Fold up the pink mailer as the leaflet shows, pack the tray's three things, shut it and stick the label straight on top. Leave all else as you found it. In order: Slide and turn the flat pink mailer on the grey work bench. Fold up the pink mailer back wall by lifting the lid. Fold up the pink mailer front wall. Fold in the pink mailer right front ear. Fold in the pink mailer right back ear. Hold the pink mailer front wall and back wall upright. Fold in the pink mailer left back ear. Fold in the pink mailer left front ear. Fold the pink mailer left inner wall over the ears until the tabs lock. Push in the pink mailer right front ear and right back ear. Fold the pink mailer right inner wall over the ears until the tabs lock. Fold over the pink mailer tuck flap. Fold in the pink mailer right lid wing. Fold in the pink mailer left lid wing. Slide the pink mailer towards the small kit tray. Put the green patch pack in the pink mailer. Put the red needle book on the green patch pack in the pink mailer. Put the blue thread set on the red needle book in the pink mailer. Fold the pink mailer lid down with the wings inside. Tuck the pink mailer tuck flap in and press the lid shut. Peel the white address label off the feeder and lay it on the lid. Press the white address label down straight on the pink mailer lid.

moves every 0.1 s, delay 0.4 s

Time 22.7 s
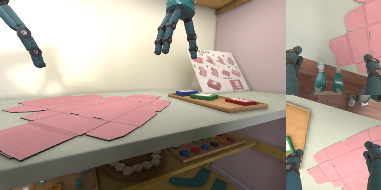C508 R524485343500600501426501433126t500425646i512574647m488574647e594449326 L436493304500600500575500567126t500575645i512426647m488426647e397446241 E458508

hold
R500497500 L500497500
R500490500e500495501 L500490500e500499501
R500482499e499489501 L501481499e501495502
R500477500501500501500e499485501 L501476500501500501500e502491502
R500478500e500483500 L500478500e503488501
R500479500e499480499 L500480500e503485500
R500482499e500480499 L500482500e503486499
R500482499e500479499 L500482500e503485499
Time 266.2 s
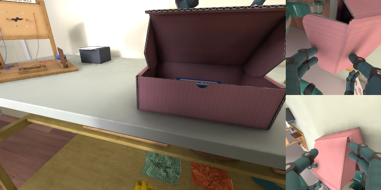C525 R565499333437575520560563451064t500459646i512540647m488540647e624469251 L521491314542581459525533591066t500542646i512459647m488459646e428470320 E517525

R477526518505488489500
R473530519504489489500
R474529514504491491500
R479526508503494494500 Lt500501499
R485522500501497496500
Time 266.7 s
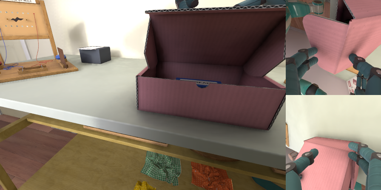C525 R558508340447584514581554477064t500459646i512540647m488540647e615471263 L521491314542581459525533591066t500542646i512459647m488459646e428470320 E517525

R489518494
R494510495500500499500 Li500501500
R498503498
Lt500499501
hold
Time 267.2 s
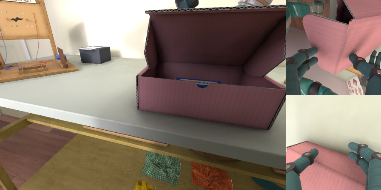C525 R546523346458590511590543492064t500459646i512540647m488540647e603475273 L521491314542581459525533591067t500542645i512459647m488459646e429470320 E517525

L501501499501500499500
R501500499500501500500 L503502497507501498500t500491499i500507499m500507500
R501500497 L504504494514502497500t500483497i500513499m500513499
R501500496500501500500 L504505493518502496500t500477495i500518497m500518497
R501500497 L503506494518501496500t500486497i500513498m500511498
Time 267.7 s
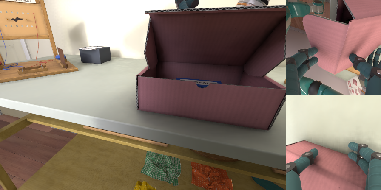C525 R544526345459591511591542492064t500459646i512540647m488540647e603476273 L522492313543581459525533591066t500542646i512459647m488459646e428470320 E517525

R501500498500501500500 L502506496518501496500t500491499i500511499m500509499
R500500498500501500500 L501507498517501495500t500499501i500506500m500503501
R500500498500501500500 L501509501516500495500t500502502i500504501m500500502
L501511504514500496500t500501501i500505500m500500501
L503515510t500502501i500505500
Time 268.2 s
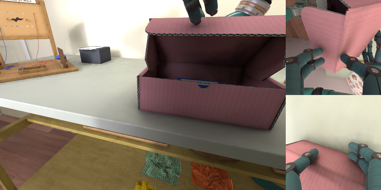C525 R545526343460591512590542491064t500459646i512540647m488540647e605476272 L523494311547586482528505596033t500523642i512471645m488475644e426469319 E517525

L504520515500500500500t500502501i500504500m500500501
L503523510
L501523504t500503501i500504500m500499500
L500516502
Lm500502500
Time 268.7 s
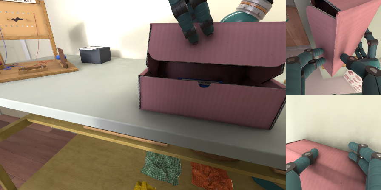C525 R545526343460591513590542489063t500459646i512540647m488540647e605476271 L524500313552585500529482594033t500523644i512471646m488476646e422470318 E517525

L500504503500499500500t500502501i500505500
hold
Lt500502501
Rt500498499 Li500505499
L501503503
